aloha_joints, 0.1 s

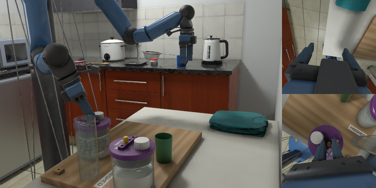R joints 37 5 98 23 -98 106, 456 -391 171, 30 26 -92, 66 -75 0, 22. L joints 2 30 85 0 -115 -2, 596 229 279, 0 0 -100, 0 -100 0, 94. Torso joints 833. Base. Camera 996 -1082 456, -44 87 -25, 90 44 -4
[0.027, 0.522, 1.490, 0.000, -2.011, -0.027, 1.00, 0.645, 0.090, 1.714, 0.399, -1.702, 1.852, 0.23, 0.833, 0.000, 0.000, 0.000]

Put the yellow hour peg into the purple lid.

[0.027, 0.522, 1.490, 0.000, -2.011, -0.027, 1.00, 0.645, 0.090, 1.715, 0.399, -1.702, 1.852, 0.23, 0.833, 0.000, 0.000, 0.000]
